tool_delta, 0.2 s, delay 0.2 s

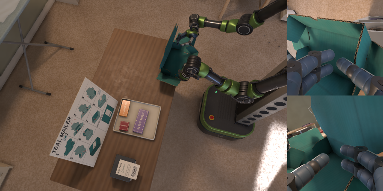R 236 1105 826, -73 3 -68, -65 24 72, 16, tips 0 -17 146, 12 16 147, -12 16 147. L 240 1091 610, 12 78 62, -40 61 -68, 3, tips 0 11 145, 12 -9 147, -12 -10 147. Base. Camera 1197, -1 93 37, 100 1 0

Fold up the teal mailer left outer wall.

R497502501500500501504t500499500m500508502 L479510511500500500501t500501500i500500500m500500500 B500500500
